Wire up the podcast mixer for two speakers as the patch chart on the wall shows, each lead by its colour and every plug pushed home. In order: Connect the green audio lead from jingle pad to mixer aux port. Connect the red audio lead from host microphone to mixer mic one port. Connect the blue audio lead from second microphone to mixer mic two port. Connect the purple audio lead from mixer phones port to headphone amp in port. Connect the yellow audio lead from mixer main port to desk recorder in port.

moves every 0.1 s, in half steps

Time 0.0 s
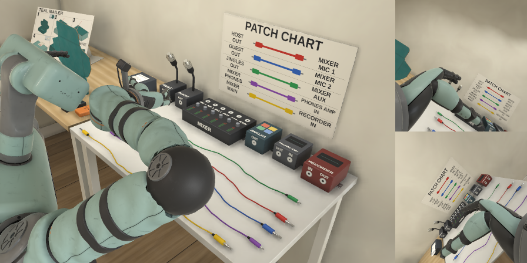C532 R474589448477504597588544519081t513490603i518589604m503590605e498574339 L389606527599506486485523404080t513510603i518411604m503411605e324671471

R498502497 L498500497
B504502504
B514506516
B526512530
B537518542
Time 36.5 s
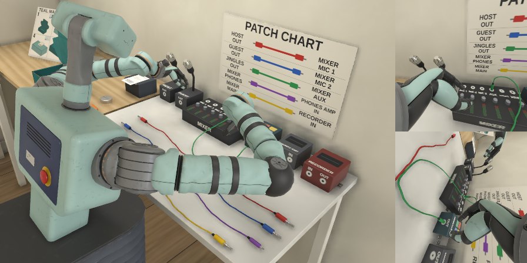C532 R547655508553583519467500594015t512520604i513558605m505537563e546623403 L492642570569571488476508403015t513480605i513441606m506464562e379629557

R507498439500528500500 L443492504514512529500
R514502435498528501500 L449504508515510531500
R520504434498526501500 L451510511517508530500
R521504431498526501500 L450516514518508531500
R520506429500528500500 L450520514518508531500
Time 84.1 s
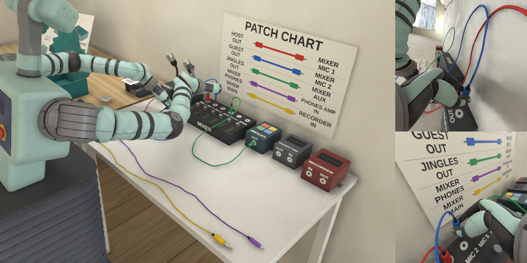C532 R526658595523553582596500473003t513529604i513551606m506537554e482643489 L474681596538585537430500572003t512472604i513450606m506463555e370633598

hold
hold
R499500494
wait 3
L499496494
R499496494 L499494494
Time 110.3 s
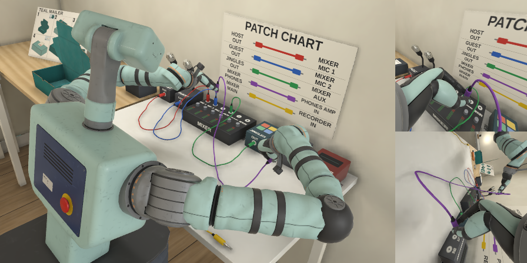C532 R565662476537585537430500571002t512528605i514547606m505538555e566621369 L522633548584553509511500401002t511474605i514455606m505463556e417625535

R512538521 L593532510502474499500t503486496i501507497m500500499e644588445
R511536519i500493498m500499501 L592530508501474497500t503486496i502509497m500500498e641570428
R508534518t501509497i500492497 L589532508501474497500t503485496i502510497e637548417
R508534518t501510497i501490497m500500499 L583540509502476499500i502510496m500500498e627526411
R511534519t501509497i501491497 L570552511502480499500e606510416
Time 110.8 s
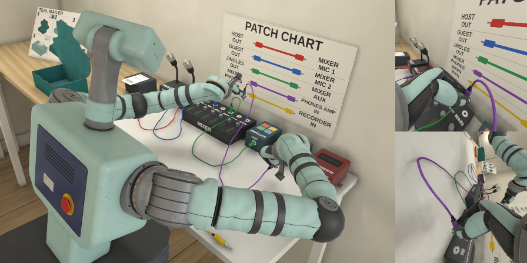C532 R569673482537586537430499571001t512529604i513547606m505537556e565628376 L550643554579553530536500407001t512472605i515454606m505463554e450642518

R511530519501500497500t501507498i501493498m500500499 L552562515502486499500e582496429
R507522517 L529570518e555490451
R505514513m500500501 L504562523501500497500i501513495
R507510512 L478540531
R509508511 L461522538t502488496i501512496
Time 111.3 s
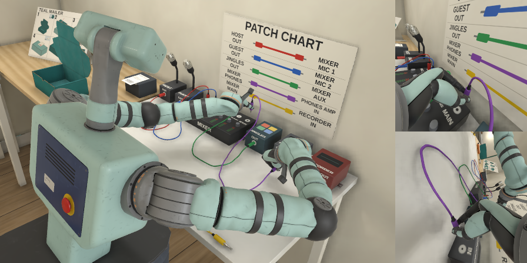C532 R573679487537585537430500571001t512529604i513548606m505537555e564633381 L557659562577553535542500409001t512471605i513453606m505463553e457645510

R510506513 L456508536t502492498i502510497
R510504513 L457500531t501494498i501508497m500500501
R508502510 L465496524t502493498m500500502
R505500504 L476498514i501509497
R500500500 L488498502500500500500t502492498m500500502
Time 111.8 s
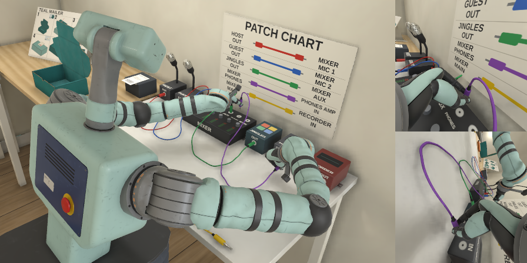C532 R576681490537585537430500571001t512529604i513548606m505537556e564634385 L549660571577553535541500409002t511472605i513453606m505463554e449648516

hold
hold
L495500491
hold
R495498498 L494500494
hold
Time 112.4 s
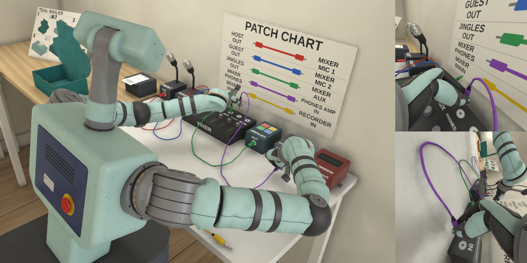C532 R577681491537585537430500571001t512529604i513548606m505537556e564634385 L548660571577553535542500409001t511472605i513453606m505463555e449648516

R495498498
hold
hold
R503498505 L496510493
R511498512 L496520493
R514498513500502500500 L495524491
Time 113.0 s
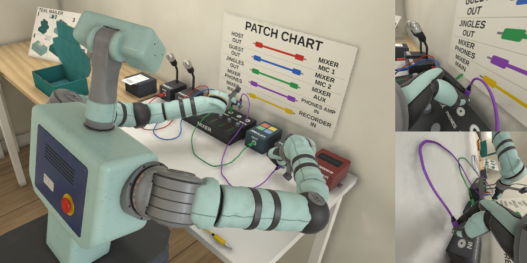C532 R579681493537585537430500571001t512529604i513548606m505537556e563635387 L548663571577553535542500409001t511472605i513453606m505463555e449648515

R512498514 L497524490e527482487
R512498514 L497522490e529480486
R511498512 L495516491499502498500
R506498506 L496510489m500500501
hold
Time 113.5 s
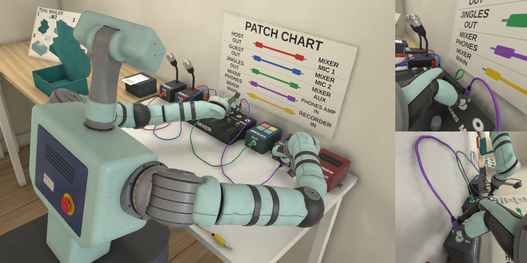C532 R582681496537585537430499571001t512529604i513548606m505537556e562635392 L549668571577553535541500409002t511472605i513453606m505463556e449649515

hold
R495498496499502498500
hold
hold
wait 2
L499496489
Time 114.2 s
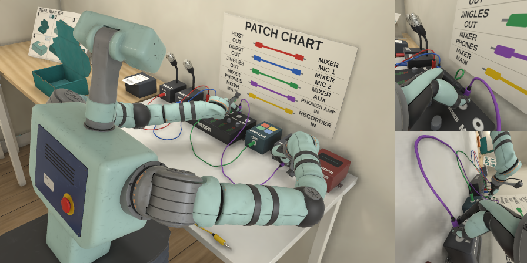C532 R582681496538585536430500572001t512529604i513548606m505537556e562635392 L549668571577553535541500409002t511472605i513453606m505463556e449649515

hold
hold
L496496489
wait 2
R499498498 L497500490
R502498499502500499500t500506499m500500501 L497502490
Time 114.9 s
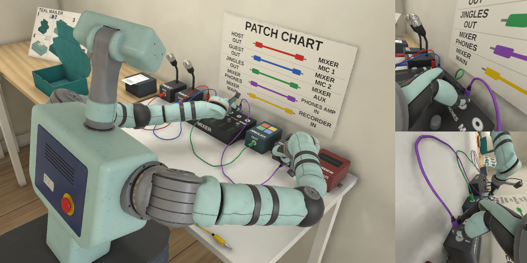C532 R582681497538585536430500572001t512529604i513548606m505537556e562635392 L549668571577553535541500409002t511472605i513453606m505463556e449649515

R503498501 L497504490
R503498501 L497506490
R501496502 L496506489
R501496502 L498504488
hold
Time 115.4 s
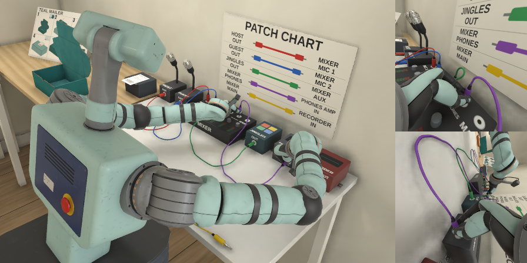C532 R584681498537585537430500572002t511528605i513547606m505537556e562635394 L549670571577553535542500409002t512472605i513453606m505463556e449650515

R497498499
R497498499 Lt501490497i502510497m500500499
Lt501489497i502511496
Rt501509497i502491497 Lt502486496i503514495m500500498
R499498498t501511497i502490497m500500498 L499500489t502483494i503517493
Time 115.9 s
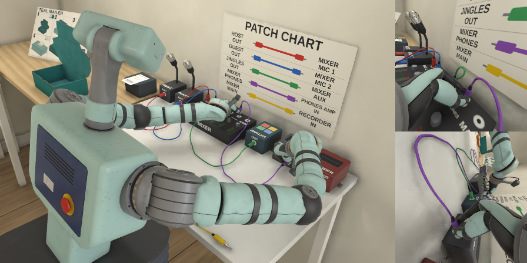C532 R584681498537585537430500572001t511528605i514547606m505537556e562636394 L549670571577553535541500409001t512472605i515454606m505463555e450650514

R502498499 L499502489t502488497i501511496m500500498
R501496502t501511496i502489496m500500498 L499502489i501512495
R501498502t501513496i502486495m500500498 L499504489t502485496i503514495
Rt501515495i502484494 Lt502483495i503516494
Rt501517494i501483493 Lt502481493i502518492m500499499
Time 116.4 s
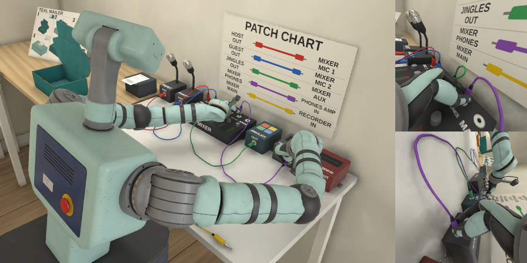C532 R585681498537585537430500572000t512529605i516547606m505537553e561636395 L549671571577553535542500409001t513472605i514454606m505463553e450650514

R500498500t501519493i501481492 L499502489t502479492i502521491
Rt501520492i499480491 Lt502478491i504522490
Rt502520492 L499502489
hold
hold
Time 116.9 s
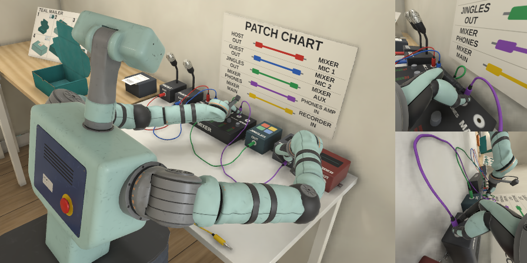C532 R585681498537585537430500572000t512530604i515547606m505537553e561636396 L549671571577553535541500409001t512471605i513454606m505462553e450650514

hold
L498502492
hold
L496504493
hold
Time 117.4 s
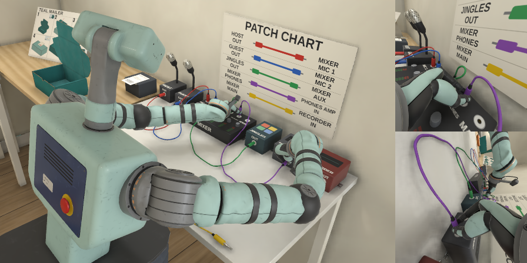C532 R585681498537585537430500572000t512530604i515547606m505537553e561636396 L549671571577553535541500409001t513471605i513454606m505462553e450650514

L497504490
hold
L498500488e533490477
L502500487e535492476
R496498497 L502500487499504498500e535486481
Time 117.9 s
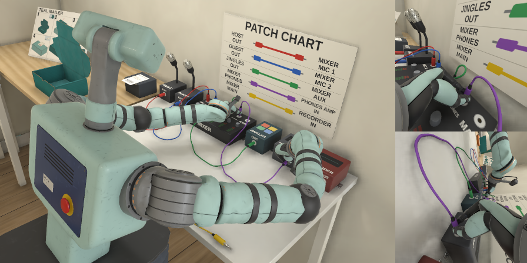C532 R585681499537585537430500572000t512530604i515547606m505537553e561636396 L549671571577553535542500409001t513471605i513454606m505462553e450651513

L497500490
Rt503514495i501485494m500501499
Rt503509497i500490496
Rt503510497i500489496
Rt503513496i501487495
